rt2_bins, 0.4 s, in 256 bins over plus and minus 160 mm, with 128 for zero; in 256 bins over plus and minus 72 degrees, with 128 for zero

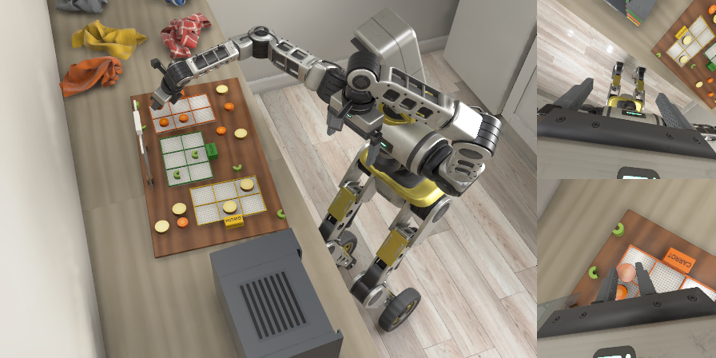R 418 -662 72, 19 -52 -83, -94 -34 0, 31. L 330 87 429, 0 0 -100, 0 -100 0, 110. Base. Camera 997 606 1330, -40 -48 -78, -77 64 0

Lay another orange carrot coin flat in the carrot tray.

0 120 114 119 128 128 128 190 128 128 128 128 128 128 0 128 128 128
